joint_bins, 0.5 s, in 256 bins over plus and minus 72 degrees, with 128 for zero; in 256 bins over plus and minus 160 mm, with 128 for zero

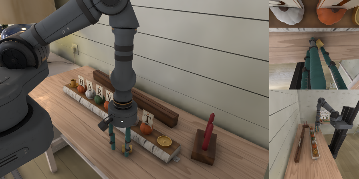R joints -39 83 51 130 -1 -1 -85, 379 -90 24, -1 1 -100, 67 -74 -1, 54. Torso joints 842. Base. Camera 22 -456 570, 66 57 -49, 67 -74 3

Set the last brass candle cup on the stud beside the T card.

128 128 130 127 129 127 128 53 128 128 128 128
